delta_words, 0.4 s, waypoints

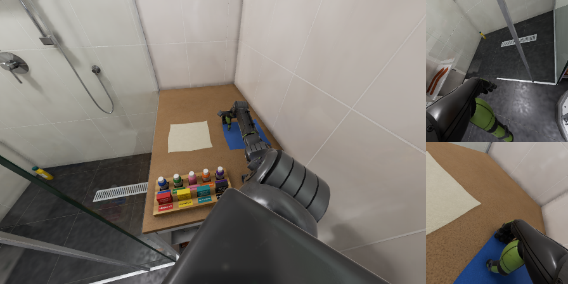R 88 581 731, 0 100 1, -34 -1 94, 50, tips 14 14 125, 21 80 125, 4 79 125, -12 80 122, -28 82 109. L -398 692 -194, 14 99 -10, 81 -17 -57, 96, tips 15 12 123, 21 -106 124, 4 -106 125, -13 -107 122, -28 -104 102. Base. Head -55 45. Camera 1416, 0 71 71, 100 0 0

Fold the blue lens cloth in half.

R down 5 near 1 tipaway 0 close 19t501505500i500495500m500495500r500495500l500494500 L right 0 B500500500
